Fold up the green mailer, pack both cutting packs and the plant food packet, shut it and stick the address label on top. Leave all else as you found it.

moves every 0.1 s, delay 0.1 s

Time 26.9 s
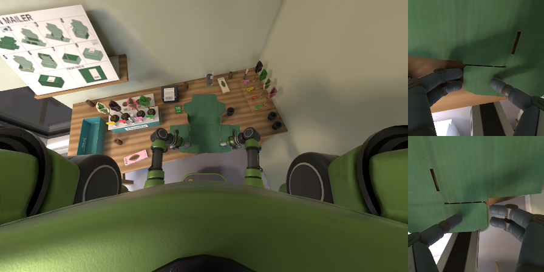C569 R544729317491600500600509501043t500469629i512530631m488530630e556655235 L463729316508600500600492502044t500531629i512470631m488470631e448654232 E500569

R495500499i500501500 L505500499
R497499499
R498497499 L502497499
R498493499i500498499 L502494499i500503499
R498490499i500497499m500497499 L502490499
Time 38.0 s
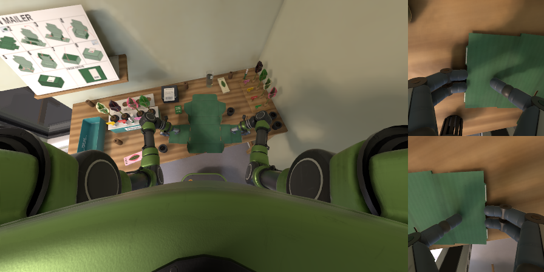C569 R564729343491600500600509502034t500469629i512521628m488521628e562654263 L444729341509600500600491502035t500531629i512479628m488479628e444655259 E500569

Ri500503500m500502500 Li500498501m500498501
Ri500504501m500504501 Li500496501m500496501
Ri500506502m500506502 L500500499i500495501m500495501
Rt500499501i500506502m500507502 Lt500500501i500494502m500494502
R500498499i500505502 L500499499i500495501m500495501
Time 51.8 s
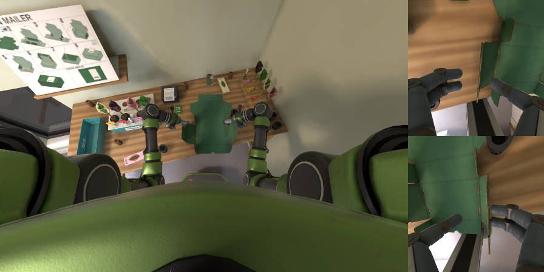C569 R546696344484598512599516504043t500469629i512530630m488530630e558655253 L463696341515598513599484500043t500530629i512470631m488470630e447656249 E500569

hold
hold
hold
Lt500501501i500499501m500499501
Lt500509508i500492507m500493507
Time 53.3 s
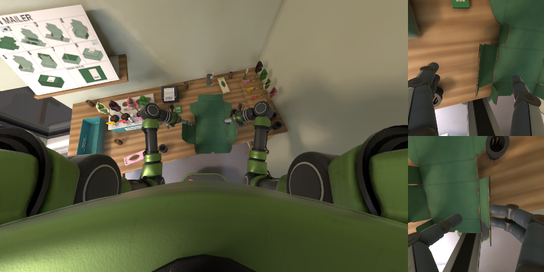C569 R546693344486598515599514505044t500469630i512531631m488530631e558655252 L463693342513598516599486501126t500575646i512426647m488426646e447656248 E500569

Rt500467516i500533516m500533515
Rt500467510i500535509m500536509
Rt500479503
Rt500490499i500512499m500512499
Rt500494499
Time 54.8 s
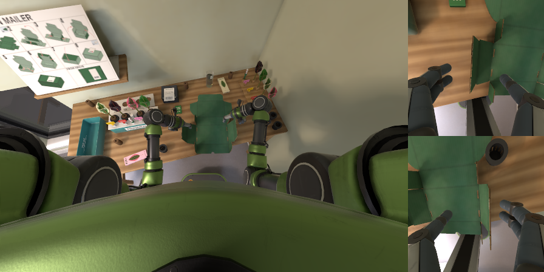C569 R546692349488599512599512505082t500449646i512549647m488548647e559655259 L468692336510597522599489501084t500551646i512450647m488451647e447655240 E500569

R499496515498500498500t500511500i500488500m500488500 L514496483506499502500t500488500i500512500m500512500
R499496516498500498500t500511500i500488500m500488500 L514496483506499502500t500488500i500512500m500512500
R499497516497500498500t500512500i500488500m500488500 L514496484506499502500t500488500i500512500m500512500
R499497517497500498500t500511500i500495500m500495500 L514496484506499502500t500498500i500501500m500501500
R499499516496500498500t500505500i500495500m500495500 L514497483506499502500t500491498i500507499m500507499
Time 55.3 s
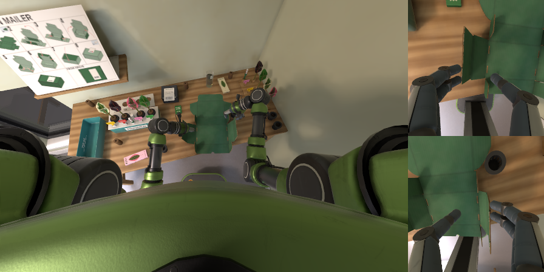C569 R546691356491599508600509504049t500465646i512532647m488532647e559654267 L474690330507595530600492501049t500534646i512467647m488468647e446654229 E500569

R499500516496500498500i500498500m500498500 L514497483505500502500t500496500i500505500m500504500
R498501516495500498500t500506498i500493499m500493499 L514498483505500502500t500491498i500508499m500507499
R498503516494500498500t500502500i500499500m500499500 L514499483506499501500t500500501i500501500m500500501
R498504516493500498500t500501500i500499500m500499500 L513501483506499502500t500500501i500501500m500500501
R498505516493500498500 L513503483506499502500t500502501
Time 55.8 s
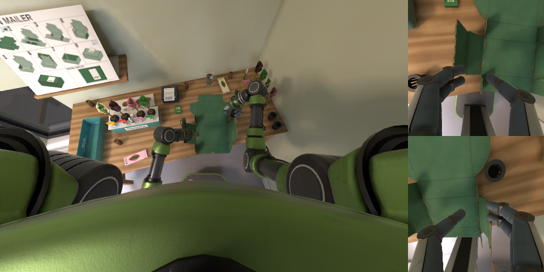C569 R545691363494600500600506504037t500472645i512527646m488527646e560651278 L480690324504592538600495502039t500528645i512472646m488472646e441651220 E500569

R498506515493500498500 L512505483506499502500
R498508514492500498500 L512507483506499502500
R498509513491500498500 L511509484506499502500
R498510513490499498500 L510511485506500502500m500500499
R497511513489499497500 L509514486505500502500
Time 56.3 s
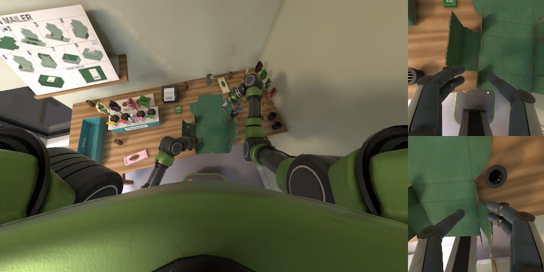C569 R544695369497599488600504503039t500471646i512527647m488527646e559646289 L485692318500589546600499503040t500529646i512472646m488472647e432648214 E500569

R497512512487500497500 L508515487505500502500
R498512511486500497500 L507516488505499502500
R498511510487500497500 L506516489506499502500
R498509508490500498500 L505514490505499501500
R498507506493500498500 L504512492504500501500
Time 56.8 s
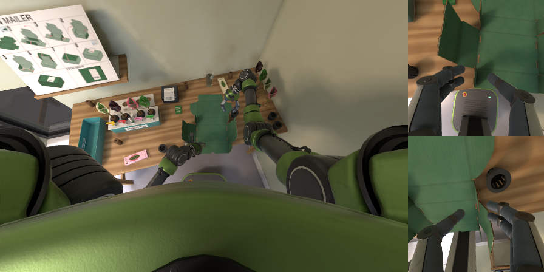C569 R543700374501595470600500503039t500471646i512527647m488527646e559637304 L488699313496585552600502504040t500529646i512472646m488472646e423646212 E500569

R499506505495500499500 L503510493503500501500
R499505504496500499500 L503508495503500501500
R499503502497500499500 L502506496
R500501501
hold
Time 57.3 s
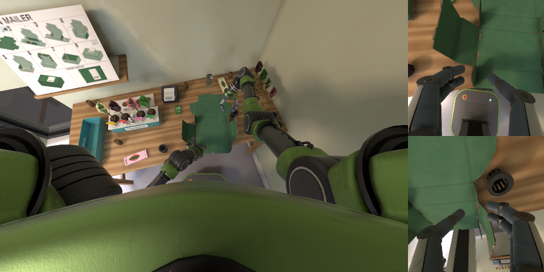C569 R543702376503593463600498503039t500471646i512527647m488527646e558629313 L489703311495583556600503505040t500529646i512472646m488472646e419645214 E500569

hold
hold
R495499492504499497500 L510501503499501501500
R491500484508498494500 L521502508498503501500
R486501474512497490500 L534505515497505502500
R485502467514497487500 L540509520496507502500
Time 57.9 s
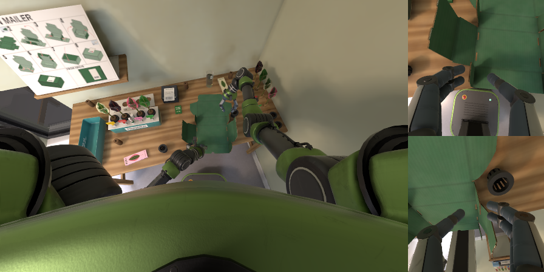C569 R542702375506594466600495504039t500471646i512527647m488527646e557633309 L492703312495583555600503503040t500529646i512472646m488472646e420646216 E500569

R487503462516497485500 L539517526496508503500
R489505459517497484500 L531525531495508503500
R493508459517497485500 L520533535495508503500
R496511461515497486500 L512536536495508503500
R500516465512498489500 L506533531496507502500
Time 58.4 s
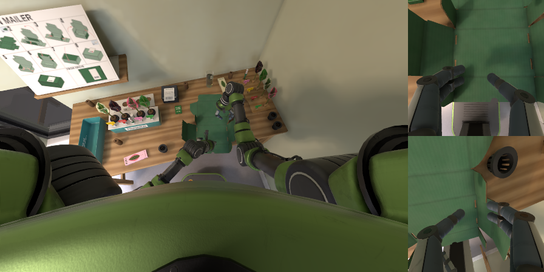C569 R537704360526596488596474505039t500471646i512527647m488527646e552649282 L505711323497586550599507493040t500529646i512472646m488472646e433653231 E500569

R501521469509498491500 L504526524497505502500
R503525474506499495500 L502520514
R505526480 L501516506
R510520488 L500512501
R514512494 L500509499
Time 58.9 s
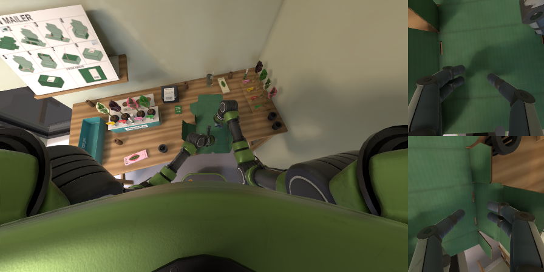C569 R538713348537593501593463503039t500471646i512527647m488527646e554654264 L507723333498588547598510486040t500529646i512472646m488472646e442655240 E500569

R517506498500500503500
R518503500500500506500
R518503500499500510500
R517504501499500513500 Lt500502501
R516506500499500514500 Lm500501501
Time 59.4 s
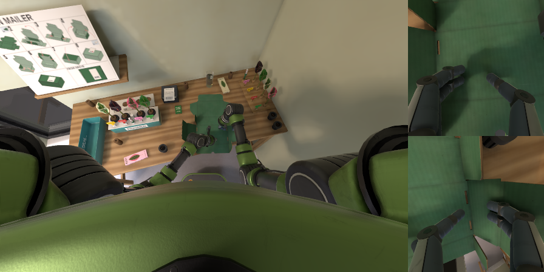C569 R545717348532595501595468503039t500471646i512527647m488527646e555655262 L508724333499588547599509485039t500528645i512472646m488472646e442655241 E500569

R515507500500500514500
R513508500500500514500 Lt500503501
R511509500500500512500i500501500
R508507500500500509500m500501500 Lt500503501
R503503500500500503500
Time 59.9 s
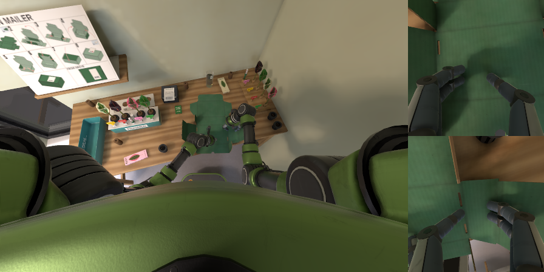C569 R550720348512599500599488504039t500471646i512527647m488527646e558655263 L508724334499588547599509486039t500528645i512472646m488472647e442655241 E500569

R497496499500500497500
R489490499500500491500
R481486499500500488500 Lt500504501
R476485499501500488500
R481488499501500491500 Lt500504502
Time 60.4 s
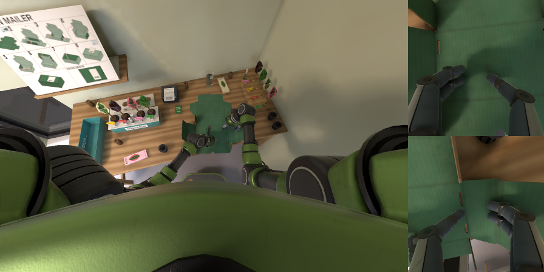C569 R548719348517599501599483504039t500471646i512528646m488528646e557655262 L507724333499588547599509486039t500528645i512472646m488472647e442655241 E500569

hold
Lt500504502
hold
R500500500 Lt500505501
L499505499500500501500
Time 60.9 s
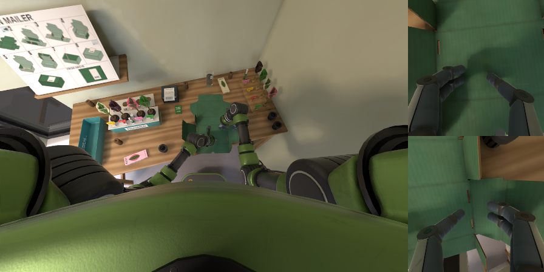C569 R544716348524597501597476503039t500471646i512528646m488528646e556655262 L508724333499588547599509485039t500528646i512472646m488472647e442655241 E500569

hold
Lt500506501
R499495502498500501500 L498500499
R498488506495501503500 L497493498
R496479513492501504500 L497484493501499500500m500499500
R495474519490501506500 L497475485502497499500t500502500
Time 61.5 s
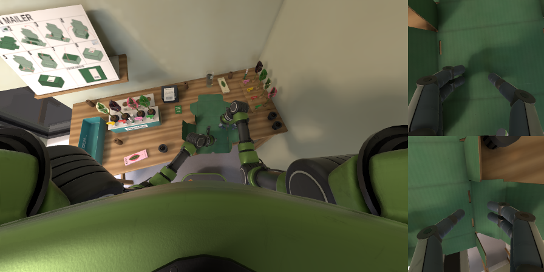C569 R543714349523597498597477504039t500471646i512528646m488528646e556654263 L507723333499589546598509485043t500532646i512472646m488472647e442655240 E500569

R496474524488501506500 L496469475503495498500t500497499
R497477529487502507500 L495466468504494498500t500496499
R500482534487502507500 L491465465504493497500
R501487538487502507500 L485467465504492497500
R504491540487501507500 L475473467504492497500
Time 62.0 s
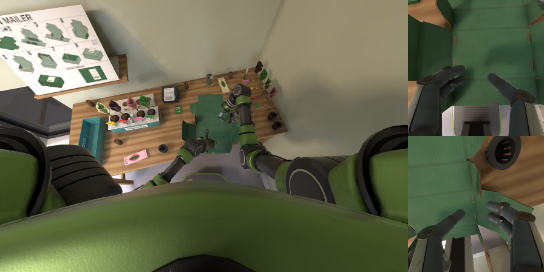C569 R542705360513597481599487505039t500471646i512528646m488528646e556649282 L505710322498586550600507493041t500530646i512472646m488472647e434653232 E500569

R504494539487501507500 L466481471505492497500
R504495535489501507500 L463488476505493498500
R503496528491501505500 L466492481504494498500
R502497519494501504500 L476495487503496499500
hold
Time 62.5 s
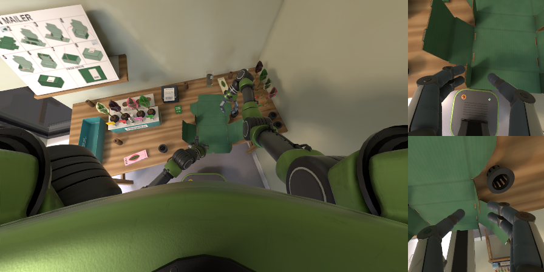C569 R543702374504593464600497505039t500471646i512528646m488528646e558634308 L492703311495583555600503504041t500530646i512472646m488472647e420647217 E500569

L495499497
R501500500
hold
hold
L500500499
hold
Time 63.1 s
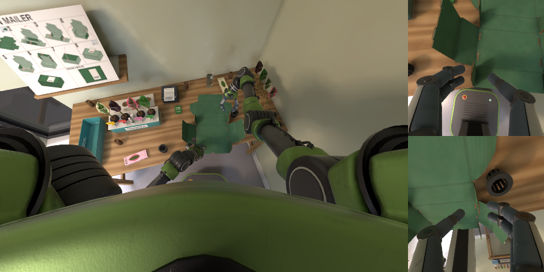C569 R543702376503593462600498504039t500471646i512528646m488528646e558629314 L489703311495583556600503505041t500530646i512472646m488472647e418645214 E500569

hold
L500501498
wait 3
R503503497t500504500i500496500m500496500 L498505499503499500500t500495500i500504500m500505500
R506506496t500505500i500495500m500495500 L497510499506499500500
R507511494t500505500 L497516498509500500500t500495500i500504500m500506500
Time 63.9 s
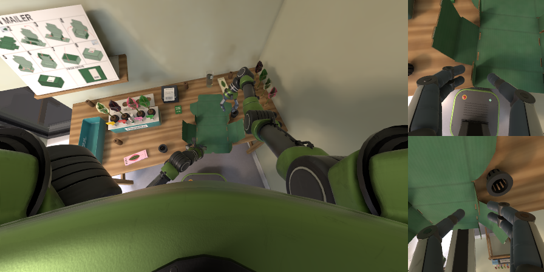C569 R543702376503593463600498504039t500471646i512528646m488528646e558629314 L489703310495582556600503505039t500529646i512473646m488472647e418645214 E500569

R504514493t500505500i500495500m500495500 L498518497511500500500t500495500i500504500m500506500
R502517492t500505500i500495500m500495500 L499520497512500501500t500495500i500504500m500506500
R500517492t500505500i500495500 L500520498512500500500t500495500i500504500m500506500
R500517492t500505500i500495500m500495500 L500519498511500500500t500495500i500504500m500506500
R500515492t500505500i500495500m500495500 L501517498510500500500t500495500i500504500m500506500
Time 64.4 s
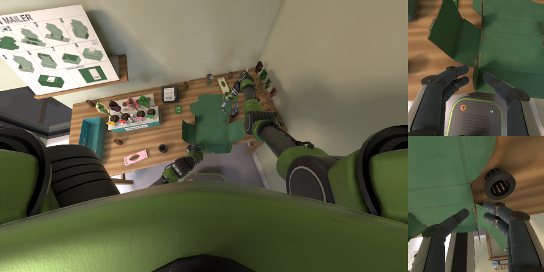C569 R545708374503593462600498504023t500479646i512520646m488520646e559629313 L488711310494573568600503506024t500521646i512479646m488481647e413644217 E500569

R501512493t500505500i500495500 L502513497508501500500t500495500i500504500m500506500
R501509495t500505500i500495500m500495500 L502508498t500495500i500504500m500506500
R500505497t500505500i500495500m500495500 L501504498t500495500i500504500m500506500
Rt500505500i500495500 L501501499501500500500t500495500i500504501m500506500
Rt500505500i500495500m500495500 Lt500495500i500504501m500506500
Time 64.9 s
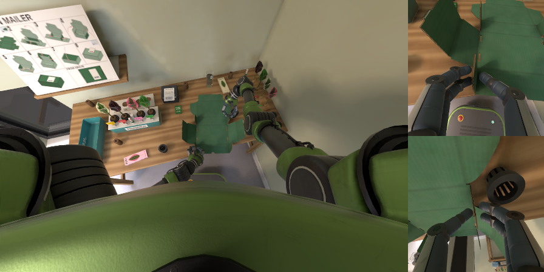C569 R545714372503593462600498504010t500486646i512513647m488514646e559630313 L489716310494566575600502506010t500514646i512484646m488489647e411644220 E500569

Rt500505500i500495500m500495500 L502500499t500495500i500505500m500505499
Rt500505500i500495500m500495500 Lt500494500i500506500m500502500
Rt500502500i500495500m500495500 L502500499t500500499i500506499m500501499
R499499499t500505497i500496498m500496498 Lt500501499i500506500
Rt500515492i500490495m500489495 L502500499t500494497i500504498m500507497
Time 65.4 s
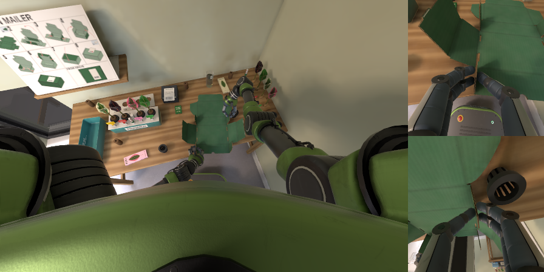C569 R545714372503593463600498504000t500491646i512508647m488509647e559630313 L489716310494566575600502506000t500509646i512491647m488492648e411644221 E500569

Rt500523486i500484491m500483491 L502500499t500483493i500508496m500513495
Rt500524486i500482491m500482491 Lt500474487i500514492m500519491
Ri500482490 Lt500474485i500517490m500521489
Rm500482491 L501499499t500476486i500519490m500522489
hold
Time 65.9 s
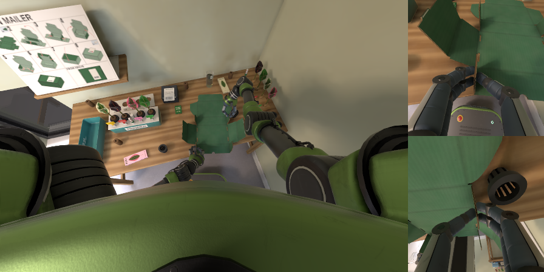C569 R545714372503593462600498504000t500493644i512507646m488508646e559630313 L489716310494566575600502506000t500506645i512492646m488493647e411644221 E500569

Ri500482491
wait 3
R496499498 L497500498
R492499498 L493500498
R485499498 L485500498
R480499498 L480499498
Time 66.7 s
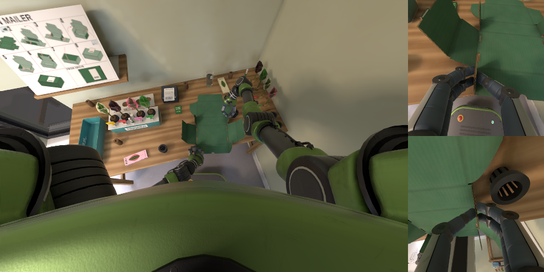C569 R543714371503593462600498504000t500493644i512507646m488508646e558630313 L488716310494566575600502506000t500506645i512492646m488493647e410644221 E500569

R476499498 L476500498
R475499498 L476500498
R479499499 L479499499
R485499499501500500500 L485499500500500500500
R492498497504500500500 L492498502497500500500
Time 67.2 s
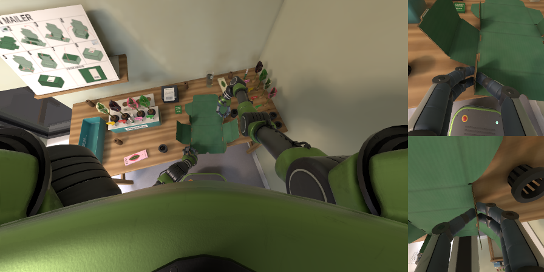C569 R534714371503593462600498504000t500493644i512507646m488508646e555630313 L479716310494566575600502506000t500506645i512492646m488493647e412641211 E500569

R498497494508500501500 L498496504492500500500
R501495489515500501500 L502494507486500500500
R502495485520500501500 L503492510481500499500
R501495482523500501500 L503492513478500499500
R500495481524500501500 L501493514476500499500
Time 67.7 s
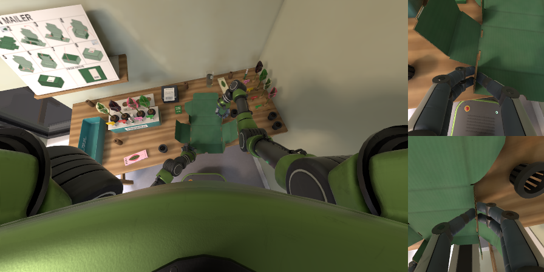C569 R533713369503598479600498504000t500493644i512508646m488507646e554641299 L478715312494577563600503506000t500506645i512492646m488492647e421642205 E500569

R500495482524500501500i500480490 L501494516476500499500t500477487i500518491m500523487
R500496482524500501500 L500494517475500499500
R500497482524500501500 L500495517475500499500
R499499481524500501500t500522487i500479488m500485493 L499496517475500500500i500516492m500525486
R499500481524500501500 L499498517475500500500
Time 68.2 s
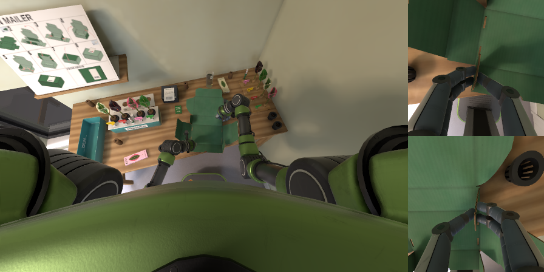C569 R533711363501599513600498503000t500493645i512509647m488506645e556653272 L478713318496594534600503504000t500506645i512493645m488491648e436649215 E500569

R499501481524499501500 L499499517475500500500
R500503481525499500500 L500501517475499500500
R500505481525499500500 L500503517475499500500
R500507481525500501500 L500505517477499500500
R500509482524500501500 L499506516479499500500
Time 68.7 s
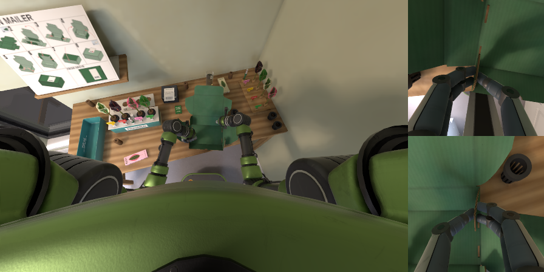C569 R533711356500589546600498502000t500493645i512508646m488506645e557656248 L478712325497600500600503503000t500506645i512493645m488492648e445655237 E500569

R500511483524500501500i500478489m500486494 L499507514486499500500
R500513484524499500500 L500509513
R500514484524499500500 L500510512
R501516485524500500500 L500512511
R501517487520500500500 L500514510
